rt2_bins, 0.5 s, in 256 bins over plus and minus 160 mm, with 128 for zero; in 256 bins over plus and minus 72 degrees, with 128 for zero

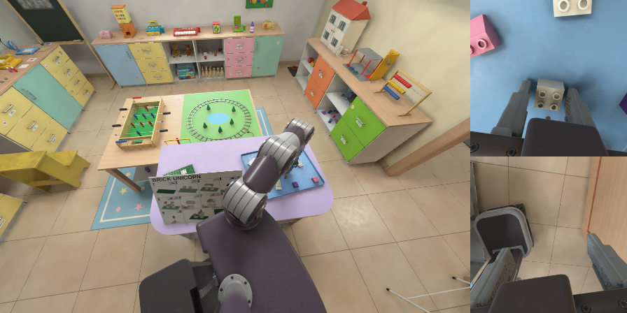R 323 -432 1031, 0 0 -100, 0 -100 0, 94. L 474 380 804, 0 0 -100, -13 -99 0, 45. Base. Head 65 56. Camera -27 64 1673, 24 51 -83, 91 -42 0

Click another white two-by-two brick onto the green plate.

0 128 128 128 128 128 128 0 128 128 133 128 128 128 199 128 128 128 128 128
